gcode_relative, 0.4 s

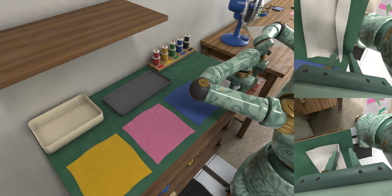R 412 -83 822, -4 -1 -100, -100 0 4, 35. L 403 91 819, -2 0 -100, -100 1 2, 35. Base. Camera 180 906 1480, 53 -49 -69, -68 -73 0

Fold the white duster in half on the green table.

T1 G91 G1 X-0.2 Y0.0 Z0.4 A0.0 B0.0 C0.0 S24.6
T2 G91 G1 X0.2 Y0.0 Z0.1 A0.0 B0.0 C0.0 S24.5
